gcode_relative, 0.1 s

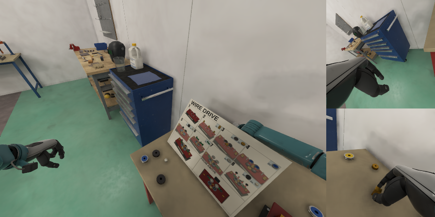R 553 -455 33, 17 19 -97, 75 -67 0, 9, tips 15 30 124, 16 64 125, 6 44 74. L 409 372 163, 0 -1 -100, -100 0 0, 9, tips 15 -29 125, 16 -64 126, 6 -43 74. Base. Camera 131 -9 600, 79 -9 -61, -11 -99 0

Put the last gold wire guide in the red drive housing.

T1 G91 G1 X0.0 Y0.0 Z0.0 A0.0 B0.0 C0.0 S4.9
T1 M100 (index) 0.1 -0.9 0.0
T2 G91 G1 X0.0 Y0.0 Z0.0 A0.0 B0.0 C0.0 S9.3
